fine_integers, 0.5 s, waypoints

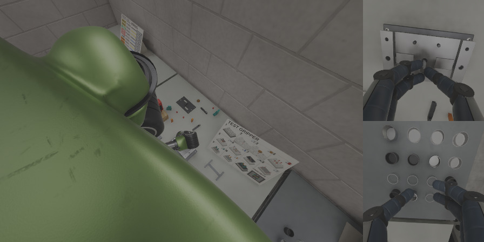R 249 -690 184, 0 0 -100, -99 -17 0, 30, tips 0 -24 146, 12 23 146, -12 23 146. L 229 208 84, -1 -6 -100, -2 100 -6, 0, tips 0 9 146, 12 -10 147, -12 -4 145. Base. Camera 71 44 930, 29 33 -90, 75 -66 0
24944,-69007,18351,24002,-20256,-66,2973,0,-2407,14571,1152,2276,14641,-1151,2276,14641,22922,20842,8427,309,-31272,908,0,0,918,14555,1152,-961,14681,-1152,-433,14483,0,0,0

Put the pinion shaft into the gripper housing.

24956,-69001,18348,24003,-20256,-72,3046,0,-2429,14577,1151,2341,14686,-1151,2341,14686,22782,20977,7625,324,-30929,374,0,0,530,14406,1151,-230,14396,-1151,-427,14475,4,1,2
